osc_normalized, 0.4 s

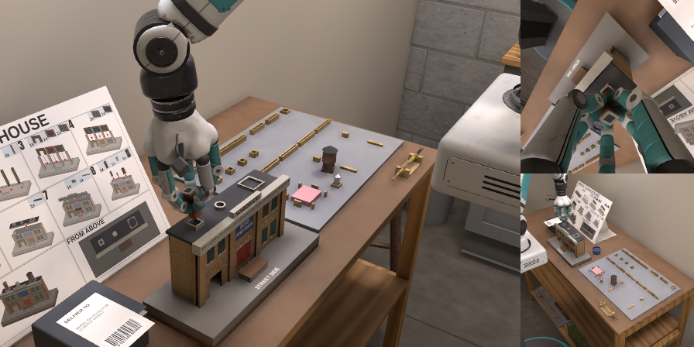R 483 331 191, -8 -12 -99, 97 -24 -5, 9, tips 0 -13 147, 14 -5 147, 7 10 146, -7 9 145, -11 -3 145. Base. Camera -16 952 690, 45 -74 -49, -84 -54 4

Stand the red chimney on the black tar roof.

[-0.005, 0.015, -0.005, 0.000, 0.000, 0.000, 1.00, 0.006, 0.006, -0.006, 0.000, 0.000, 0.000, 0.000, 0.000, 0.000, 0.000, 0.000, 0.000, -0.006, -0.001, 0.006, 0.000, 0.000, 0.000]
